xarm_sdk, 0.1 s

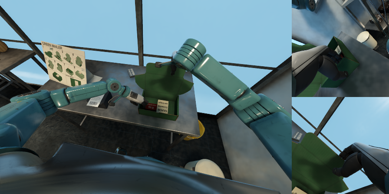R 545 -44 280, 25 0 -97, 97 -1 25, 31, tips 16 24 124, 21 69 125, 4 70 125. L 435 114 60, 21 -11 -97, 3 99 -10, 31, tips 15 -23 124, 21 -69 125, 4 -70 125. Base. Head 11 53. Camera 111 14 596, 59 11 -80, 19 -98 0
right.set_servo_cartesian([544.7, -43.5, 279.6, 165.3, -0.1, 89.4])
right.set_gripper_position(271)
right.move_thumb(15.6, 23.7, 124.3)
right.move_index(21.1, 68.9, 125.4)
right.move_middle(3.9, 69.5, 125.4)
left.set_servo_cartesian([434.9, 114.3, 60.3, -174.1, 12.1, 179.3])
left.set_gripper_position(278)
left.move_thumb(14.9, -23.1, 124.0)
left.move_index(21.3, -69.1, 125.4)
left.move_middle(4.5, -69.8, 125.3)
base.move(0.0, 0.0, 0.0)
head.move(10.9, 53.1)

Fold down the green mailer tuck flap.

right.set_servo_cartesian([544.7, -43.4, 279.6, 165.3, -0.1, 89.4])
right.set_gripper_position(203)
right.move_thumb(15.6, 27.7, 124.3)
right.move_index(21.1, 63.9, 125.4)
right.move_middle(3.9, 64.5, 125.4)
left.set_gripper_position(218)
left.move_thumb(14.9, -26.1, 124.0)
left.move_index(21.3, -64.1, 125.4)
left.move_middle(4.5, -64.8, 125.3)
base.move(0.1, 0.1, 0.0)
